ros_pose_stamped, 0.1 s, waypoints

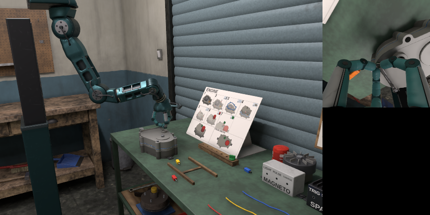R 486 -160 93, -1 4 -100, -95 -30 -1, 9, tips 0 -10 135, 17 10 136, -8 4 137. Base. Camera -109 -1333 520, 44 87 -24, 89 -46 -5
pose: {position: {x: 0.4863, y: -0.1597, z: 0.0925}, orientation: {x: -0.807, y: 0.590, z: 0.014, w: 0.014}}
gripper: {position: 0.0089}
thumb: {thumb_x: 0.0000, thumb_y: -0.0102, thumb_z: 0.1352}
index: {index_x: 0.0166, index_y: 0.0096, index_z: 0.1358}
middle: {middle_x: -0.0076, middle_y: 0.0044, middle_z: 0.1366}
base: {forward: 0.0000, left: 0.0000, turn_left: 0.000}

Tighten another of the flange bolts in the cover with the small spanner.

pose: {position: {x: 0.4848, y: -0.1563, z: 0.0954}, orientation: {x: -0.818, y: 0.574, z: 0.012, w: 0.015}}
gripper: {position: 0.0000}
thumb: {thumb_x: 0.0010, thumb_y: -0.0002, thumb_z: 0.1273}
index: {index_x: 0.0006, index_y: -0.0074, index_z: 0.1198}
middle: {middle_x: 0.0104, middle_y: 0.0024, middle_z: 0.1216}
base: {forward: -0.0001, left: 0.0000, turn_left: -0.001}
